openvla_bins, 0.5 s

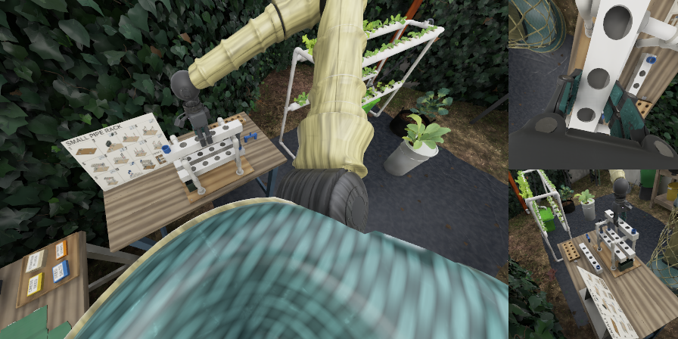R -218 -138 733, 0 56 83, -52 -71 48, 46. Base. Camera 854, -1 -56 -83

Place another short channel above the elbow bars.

128 131 132 128 128 128 81 128 128 128
